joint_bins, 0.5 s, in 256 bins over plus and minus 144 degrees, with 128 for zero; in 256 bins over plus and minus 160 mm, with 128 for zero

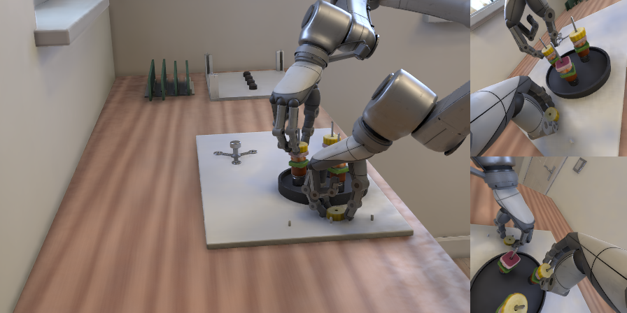R joints 91 57 -87 119 69 -48 47, 627 -48 105, 0 0 -100, 71 71 0, 27, tips 15 28 134, 26 72 135, 7 71 135, -11 47 60. L joints 96 60 -111 127 41 -38 77, 585 88 27, 0 0 -100, -80 61 0, 28, tips 15 -28 134, 26 -72 135, 7 -72 135, -11 -44 67. Torso joints 625. Base. Camera 824 1085 473, -7 -94 -32, -100 8 -3

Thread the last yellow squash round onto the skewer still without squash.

128 128 128 128 128 128 129 81 128 120 129 129 134 129 128 133 129 128 128 128 130 128 127 129 130 128 128 31 128 126 127 128 128 128 128 128 128 128 127 124 129 128 128 128
